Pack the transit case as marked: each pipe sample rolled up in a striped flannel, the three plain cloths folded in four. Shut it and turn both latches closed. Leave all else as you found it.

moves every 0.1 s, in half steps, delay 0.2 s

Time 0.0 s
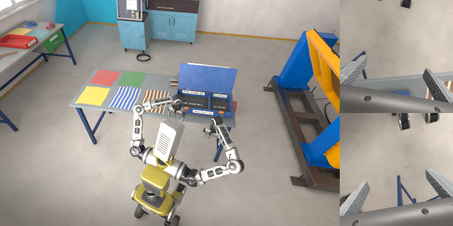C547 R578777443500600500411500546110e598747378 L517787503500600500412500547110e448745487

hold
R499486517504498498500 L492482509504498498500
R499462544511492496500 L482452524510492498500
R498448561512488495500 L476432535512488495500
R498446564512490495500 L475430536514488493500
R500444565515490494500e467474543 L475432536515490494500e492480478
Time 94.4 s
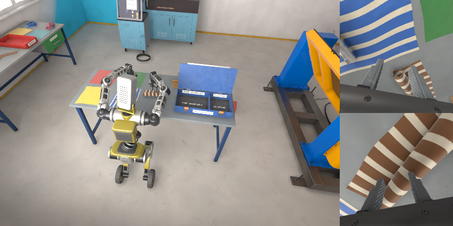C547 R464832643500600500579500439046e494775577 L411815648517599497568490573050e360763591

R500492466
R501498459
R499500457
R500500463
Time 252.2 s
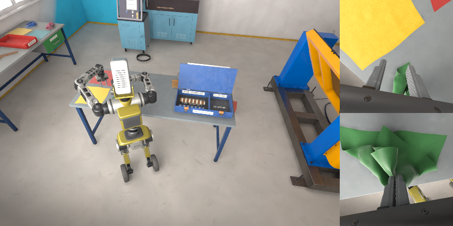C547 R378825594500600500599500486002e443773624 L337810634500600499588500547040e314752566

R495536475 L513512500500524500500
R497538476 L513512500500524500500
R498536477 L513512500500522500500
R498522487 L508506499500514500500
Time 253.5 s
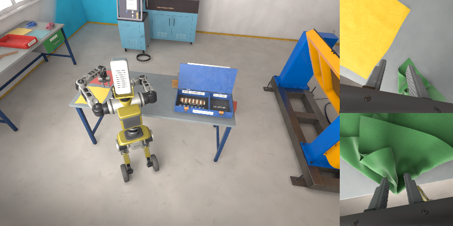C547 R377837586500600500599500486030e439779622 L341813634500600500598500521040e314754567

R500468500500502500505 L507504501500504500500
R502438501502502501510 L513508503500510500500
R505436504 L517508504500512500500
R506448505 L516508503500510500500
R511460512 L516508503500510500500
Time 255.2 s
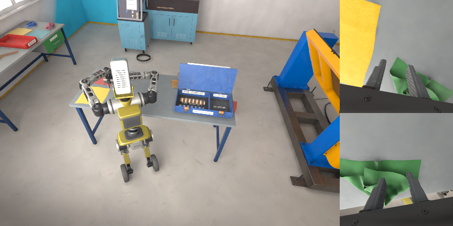C547 R399817611500600501599500485040e471770627 L354819636500600500600500493040e321757572

R536508544 L513506503500510500500
R522504527 L510504501
hold
R500500500500500500500
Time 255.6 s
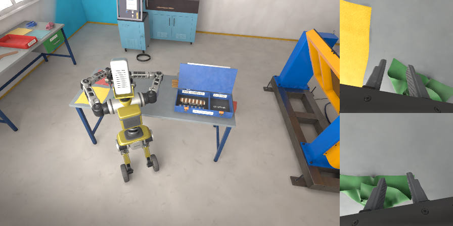C547 R408818621500600501599500485040e479771626 L357820637500600500599500485040e322758574

hold
R500502497 L500502497500502500500
R500508479500504500500 L503508484500510500500
R498516459500508500500 L506516471500516500500
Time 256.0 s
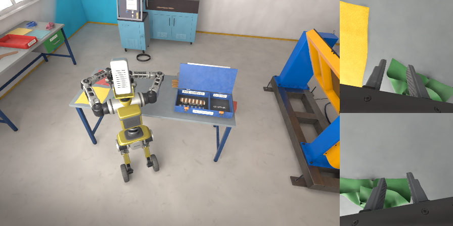C547 R408818621500600501599501485040e480771626 L357821636500600500599500485040e322758573

R498520453498510499500 L506520465500520500500
R498524456498510499497 L507522467500522500497e482500487
R497526461500510500500 L506526471500522500500e486502491
R497528466500510500500 L505526475500522500500
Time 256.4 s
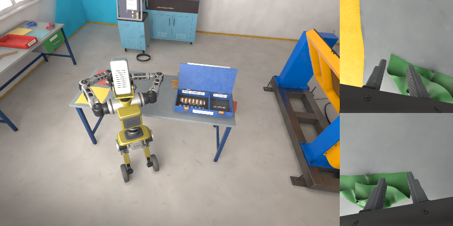C547 R407822612500600500598500478037e478773626 L358825629500600500596500470037e318758571

R498530472500510500500 L504526480500520500500
R499530476499510502500 L504526485500520500500
R500530484499510502500 L502528491500518500500
R499532492498508499500 L501530496500514500500
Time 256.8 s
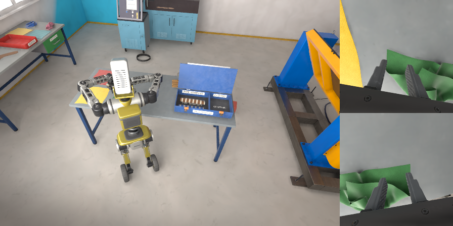C547 R407829605500600500596500471037e476777626 L359831625500600500589500455037e315760569

R500534494 L501532498
R501538498500502500500 L500532500500502500500
R502542501 L499534502
R500540500 L500534500
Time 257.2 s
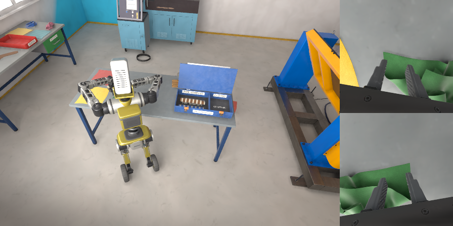C547 R407837604500600500594500467037e476781626 L359838624500600500586501450037e315764570

R500524500 L500520500
L500506500
hold
hold
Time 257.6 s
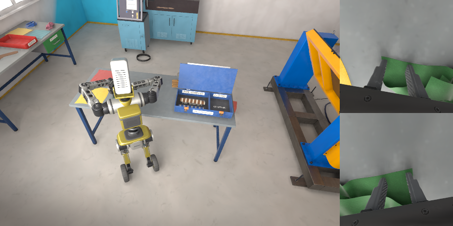C547 R407842604500600500594500467037e476784625 L359842624500600500586500450037e316767571

R500500500 L500500500
R500502500 L500502500
hold
L500502500
R500502500 L500502500500500500497
R500502500500500500497 L500504500500500500508
hold
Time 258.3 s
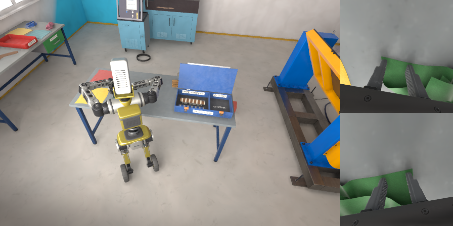C547 R407842604500600500594500467037e476784625 L359843624500600500586500450037e316767571

R500502500
R500502500500500500494 L501504498500500500492
R497502500
R496502502500500500494 L504502498500500500490
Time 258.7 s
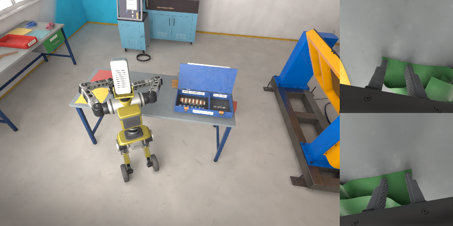C547 R407843604500600500594500467028e476784625 L359843624500600500586500450035e316767571

R496502502 L504504498
R496504502500500500494 L504504498500500500493
R496502502 L503504497
R496502502500500500494 L503504497500500500495
